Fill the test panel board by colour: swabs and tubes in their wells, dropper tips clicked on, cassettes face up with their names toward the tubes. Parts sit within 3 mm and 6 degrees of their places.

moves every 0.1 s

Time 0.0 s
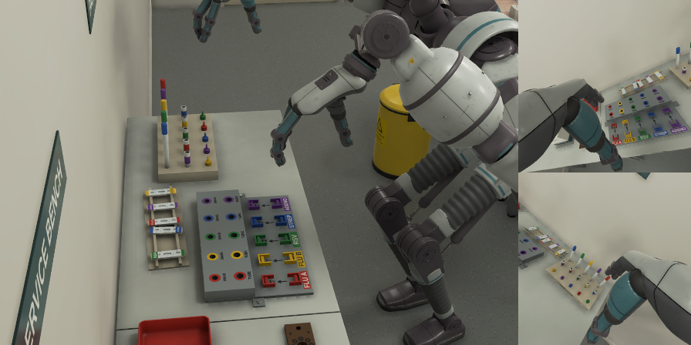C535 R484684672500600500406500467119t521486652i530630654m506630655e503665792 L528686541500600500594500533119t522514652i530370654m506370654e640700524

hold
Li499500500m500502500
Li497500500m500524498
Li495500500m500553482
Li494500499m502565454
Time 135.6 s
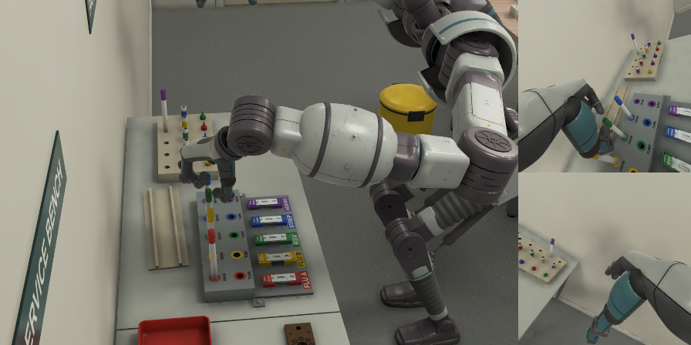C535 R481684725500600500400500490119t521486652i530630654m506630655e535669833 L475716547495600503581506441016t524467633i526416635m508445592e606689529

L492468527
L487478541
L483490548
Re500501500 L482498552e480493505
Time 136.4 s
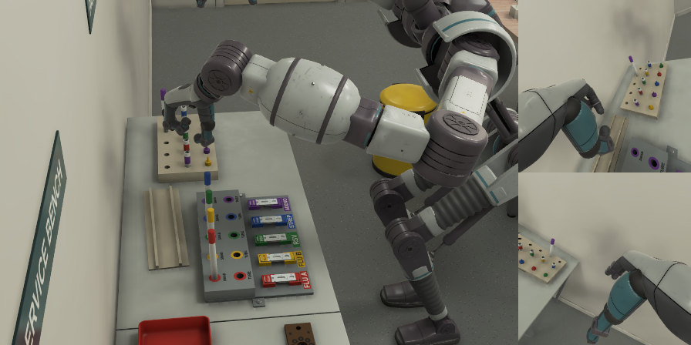C535 R481684725500600500400500490119t521486652i530630654m506630655e535669833 L464708586496600503581505441016t524467633i526416635m508445592e591683534

L483500552
L483500552e472493512
L483500552e472491513
L483500553e470491515
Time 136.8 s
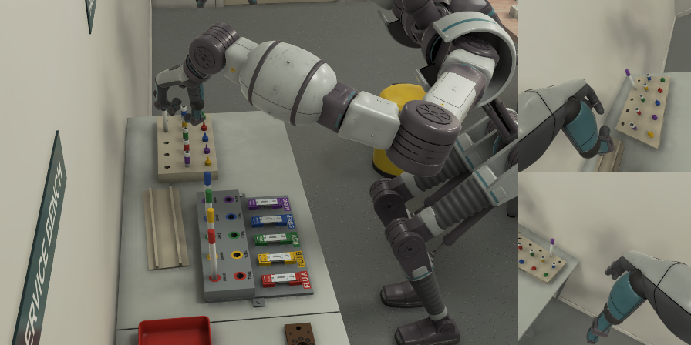C535 R481684725500600500400500490119t521486652i530630654m506630655e535669833 L457708607496600503581505441016t524467633i526416635m508445592e579680539

L483500552e470492516
L482501552e468494518
L482501552e467494520
L483503552e468494521
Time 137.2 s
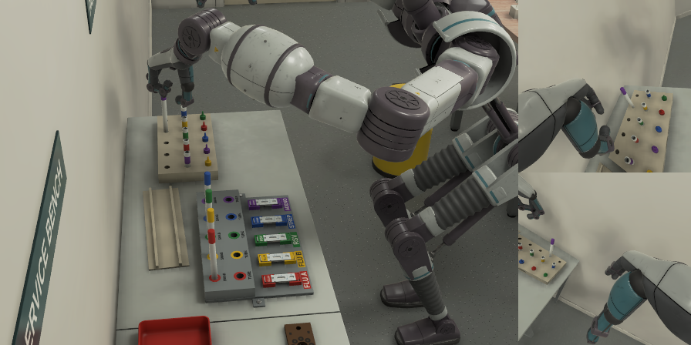C535 R481684725500600500400500490119t521486652i530630654m506630655e535669833 L450709629496600503581505441016t524467633i526416635m508445592e566677547

L483504552e468493523
L483506552e469493524
L484507550e471494524
L487506541
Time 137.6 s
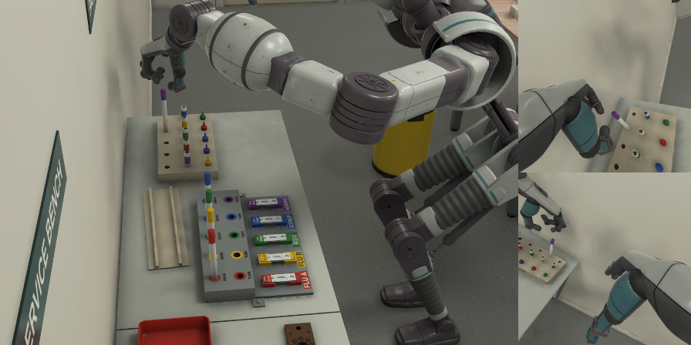C535 R481684725500600500400500490119t521486652i530630654m506630655e535670833 L444711650496600503581505441016t524467633i526416635m508445592e553674557

L491505529
L495502515
hold
hold
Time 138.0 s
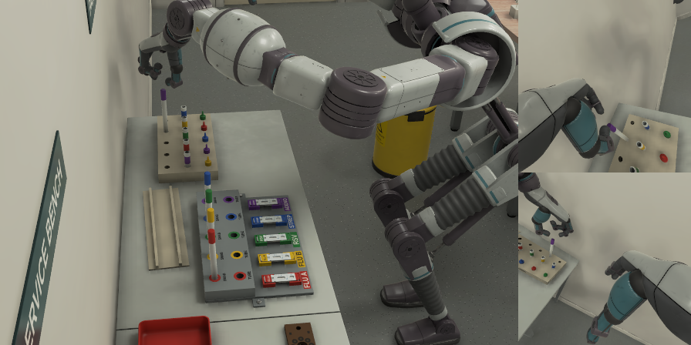C535 R481684725500600500400500490119t521486652i530630654m506630655e535670833 L442712656496600503581505441016t524467633i526416635m508445592e548674562

hold
Re501497501 L500506500t500499500i500501500e502499500
L499512500t500495500i500505500
L499518499
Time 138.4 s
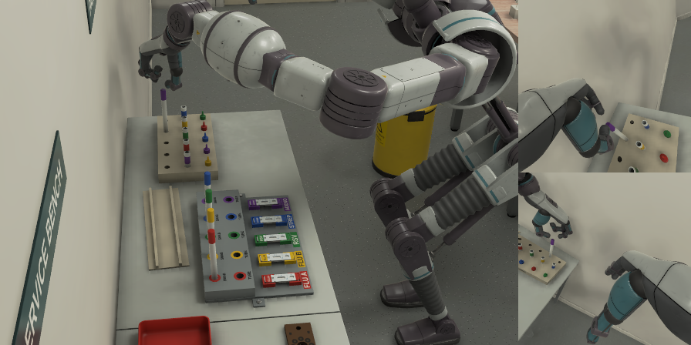C535 R481683725500600500400500490119t521486652i530630654m506630655e535669833 L442715656496600503581505441012t524465634i526419635m508445592e548674562

L500523499i500505500
L500519499i500505500
L500514500t500499500i501505500
L500507500t500498500i501505500
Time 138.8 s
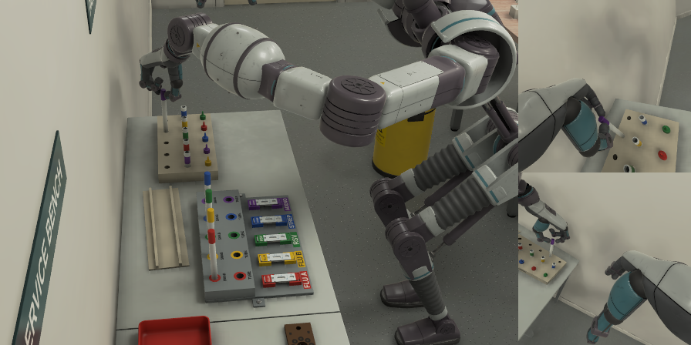C535 R481684725500600500400500490119t521486652i530630654m506630655e535669833 L442722656496600503581505441006t524462634i527425635m508445592e548678561

Lt500497500i501505500
Lt500496500i500505500
Lt500496500i500505500
Lt500500499i500501499
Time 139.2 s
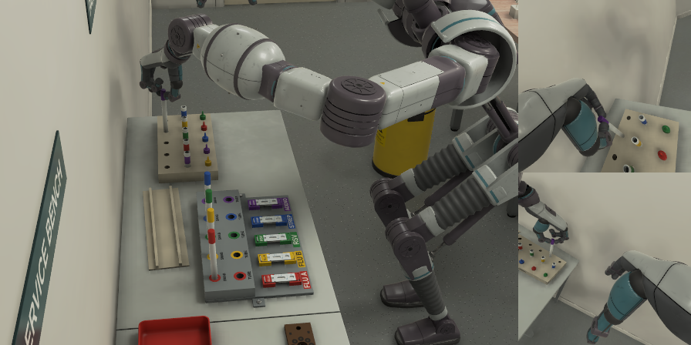C535 R481684725500600500400500490119t521486652i530630654m506630655e535669833 L442722656496600503581505441002t524459634i527429636m508445592e548678561

Lt501498498i501502498m500500498
L500499499t501497498m501500496
L500492499t500496499i500504499
L500482500t500496499m500500496e500490501
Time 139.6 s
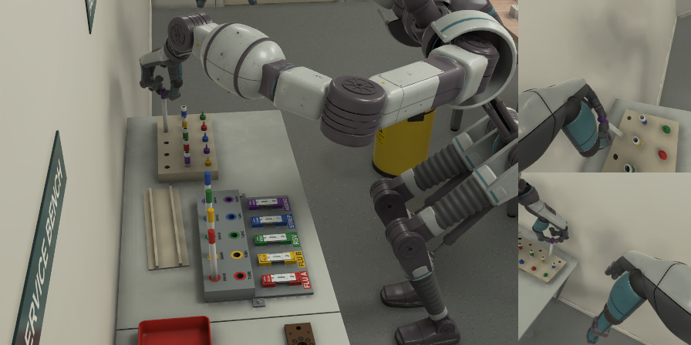C535 R481684725500600500400500490119t521486652i530630654m506630655e535669833 L442720655496600503581505441001t524459633i527430635m509445589e548678561

L501469499m500500496e502483502
L503460494m500500496
L508459481m500500496
L513463468
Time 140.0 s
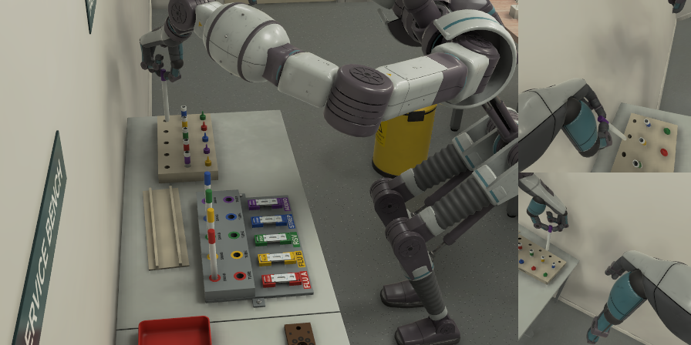C535 R481684726500600500400500490119t521486652i530630654m506630655e535669833 L444705651496600503581505441001t524459633i527430636m509445583e550672560

L518475455m500499497e528496478
L522489449e535501473
L523497447e536506473
L522499447e535510475
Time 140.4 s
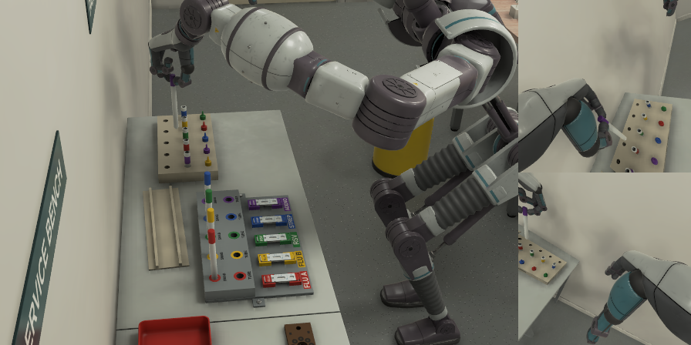C535 R481683725500600500400500490119t521486652i530630654m506630655e535669833 L451700632495600503581506441002t524459633i527430636m509444581e564672550

L522500447e535511477
L522500447e535510479
L522501447e535508481
L522503447e534508483
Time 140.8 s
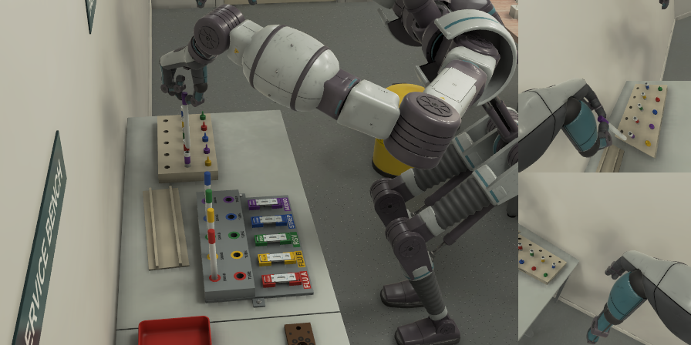C535 R481683725500600500400500490119t521486652i530630654m506630655e535669833 L461700608495600503581506441002t524459633i527430636m509444581e578677540

L522507447e535510484
L522514448e533511486
L520521451
L518524456
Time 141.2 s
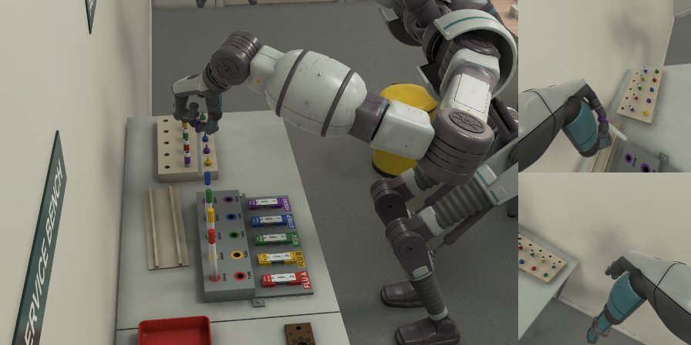C535 R481684725500600500400500490119t521486652i530630654m506630655e535669833 L469707587495600503581506441002t524459633i527430636m509444581e593681534

L514522466
L510517477
L505510489
L501504497
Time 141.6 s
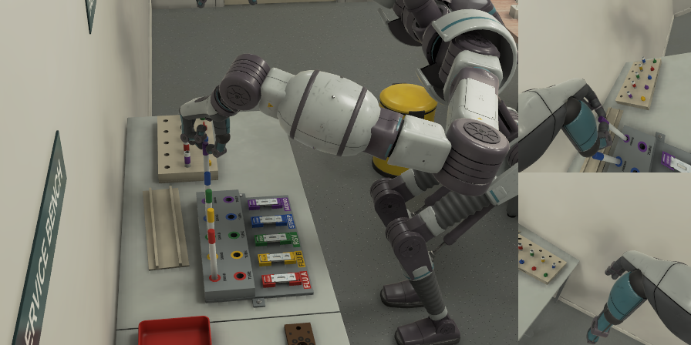C535 R481684725500600500400500490119t521486652i530630654m506630655e535669833 L473713578495600503581506441002t524459633i527430636m509444581e600685531

hold
hold
L499501500501500500500
L498503500
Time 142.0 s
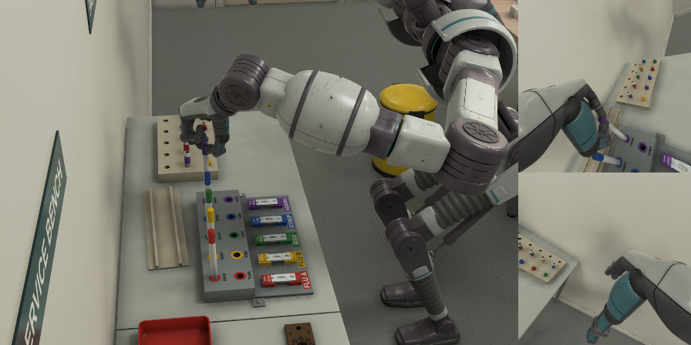C535 R481684725500600500400500490119t521486652i530630654m506630655e535669833 L472713578496600504581506441002t524459633i527430636m509444581e600685531

L498505500
L499505500
L500507500
L500509500
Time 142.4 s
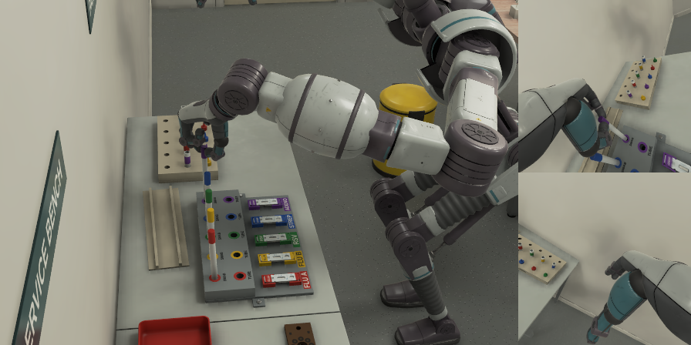C535 R481684725500600500400500490119t521486652i530630654m506630655e535669833 L472716578496600504581506441002t524459633i527430636m509444581e600686531

L500512500
L500514500
L500513500
L500510500
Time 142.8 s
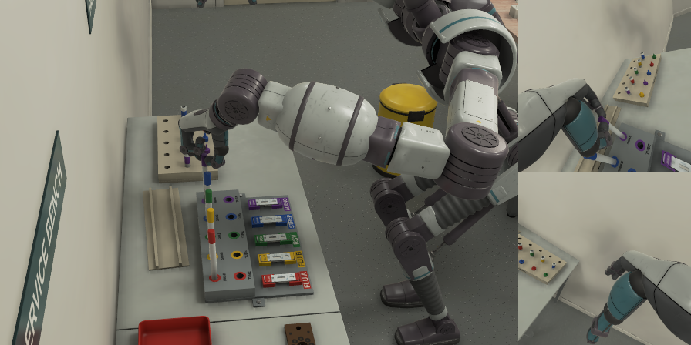C535 R481684725500600500400500490119t521486652i530630654m506630655e535669833 L472721578496600504581506441002t524459633i527430636m509444581e600688531

L500506500
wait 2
Lt501497499
Lt501498499i501502498m500501501
Lm500501502
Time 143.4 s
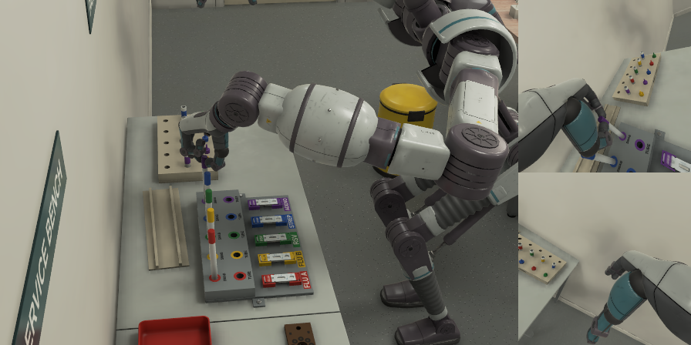C535 R481684725500600500400500490119t521486652i530630654m506630655e535669833 L472722578496600504581506441002t524459633i527430635m509445581e601688531

Lt500499500i500502499m500501503
Li500501500m500500504
Lm500500504
Lm500500502
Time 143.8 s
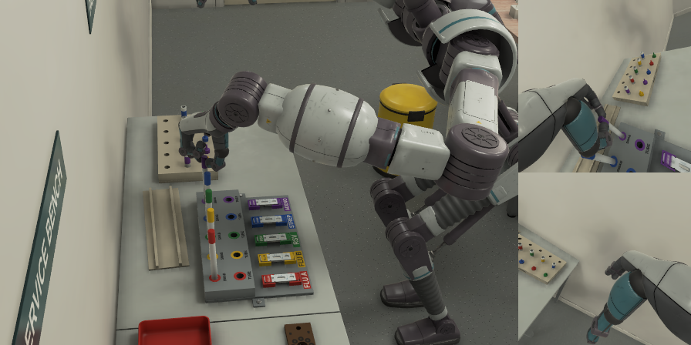C535 R481684725500600500400500490119t521486652i530630654m506630655e535669833 L472722578496600504581506441002t524460634i527429635m509445586e601688531

Lt500499500i500501500m500500499
Lt500501500i500500499m500500497
Li500499500
Lt500501500m500500499
Lt500501500i499498500
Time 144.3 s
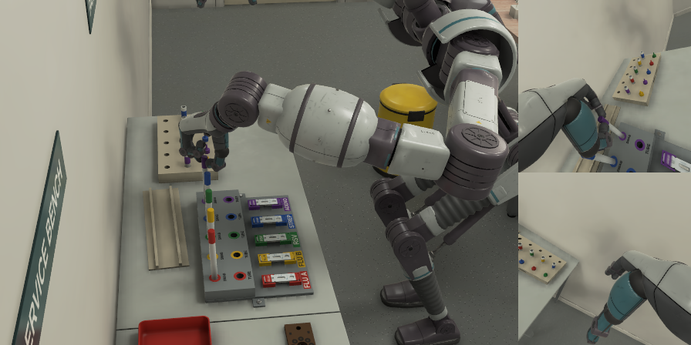C535 R481684725500600500400500490119t521486652i530630654m506630655e535669833 L472722578496600504581506441004t524461634i527429635m509445584e601688531

Lt500503500i499496500
Lt501506500i499492500m500500503
Lt501508500i499489500m500500506
Lt500505500i499492500m500500507
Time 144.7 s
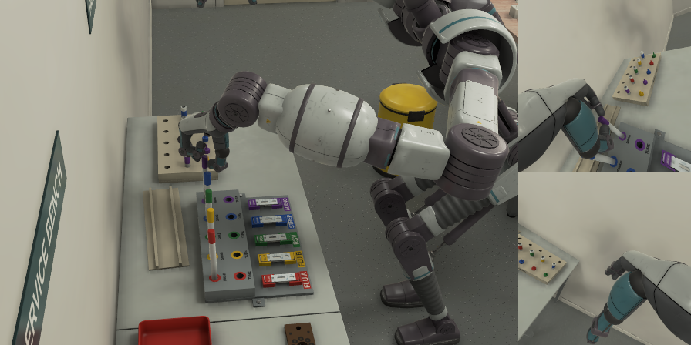C535 R481684725500600500400500490119t521486652i530630654m506630655e535669833 L472722578496600504581506441014t524467634i526420635m509446587e601688531

Lt500501500
Lm500500503
L500498500
L500490500e500495500
